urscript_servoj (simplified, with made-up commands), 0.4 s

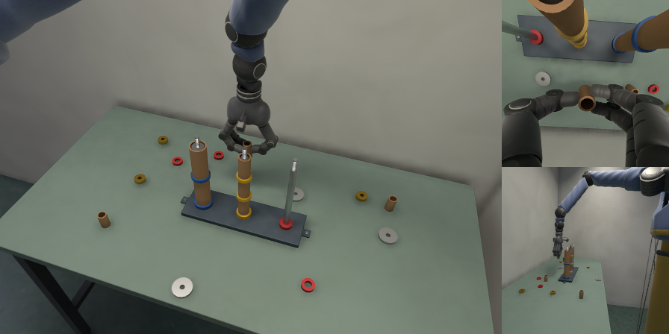R joints 34 113 -88 106 -37 5 57, 221 -874 167, 0 -1 -100, 87 49 0, 15, tips 0 -20 158, 15 16 160, -15 18 160. Torso joints 848. Base. Camera -330 -358 859, 51 -49 -71, -68 -74 2
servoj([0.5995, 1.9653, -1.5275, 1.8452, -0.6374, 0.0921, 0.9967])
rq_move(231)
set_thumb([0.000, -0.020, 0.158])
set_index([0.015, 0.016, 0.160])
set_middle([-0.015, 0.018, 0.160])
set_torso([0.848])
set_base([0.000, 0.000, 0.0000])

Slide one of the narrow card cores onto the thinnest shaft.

servoj([0.6125, 2.1636, -1.5526, 1.9564, -0.6180, 0.1726, 0.9432])
rq_move(255)
set_thumb([0.000, -0.015, 0.156])
set_index([0.015, 0.011, 0.158])
set_middle([-0.015, 0.011, 0.157])
